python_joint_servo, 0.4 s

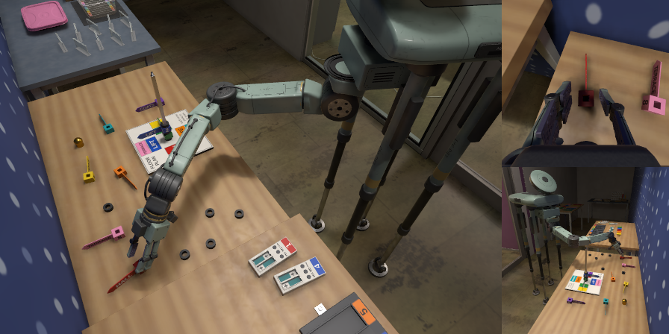R joints 18 83 -89 87 64 -60 34, 850 336 60, 44 37 -82, 64 -77 0, 48. Torso joints 606. Base. Camera 589 793 944, -8 -65 -76, -99 11 0
arm.servo_j([0.313, 1.446, -1.551, 1.510, 1.120, -1.054, 0.588])
arm.gripper.move(0.048)
torso.move(0.606)
base.move(0.000, 0.000, 0.000)

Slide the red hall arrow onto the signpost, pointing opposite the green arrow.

arm.servo_j([0.318, 1.423, -1.563, 1.510, 1.097, -1.040, 0.590])
